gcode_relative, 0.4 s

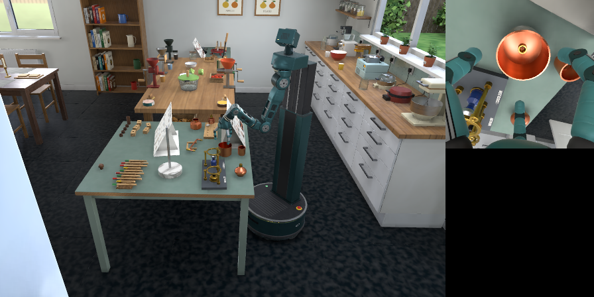R 427 -170 139, 0 0 -100, -71 71 0, 115, tips 0 -66 153, 57 33 153, -57 33 153. Base. Camera 1718 1507 1230, -53 -70 -48, -80 60 1

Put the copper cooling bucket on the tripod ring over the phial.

G91 G1 X-4.4 Y-2.5 Z-18.6 A-0.4 B0.2 C2.1 S115.5
